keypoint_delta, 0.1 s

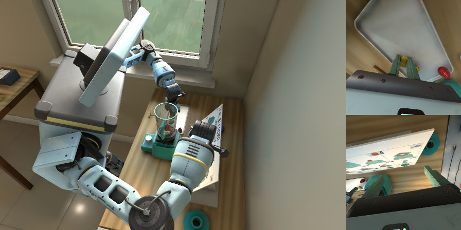R 110 755 426, 1 100 1, -15 1 -99, 108. L 9 983 897, 0 100 0, 47 0 -88, 18. Base. Camera 1005, 1 74 68, 100 -1 0

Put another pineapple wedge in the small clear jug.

R500500500 L500468499499499503503499495 B500500500
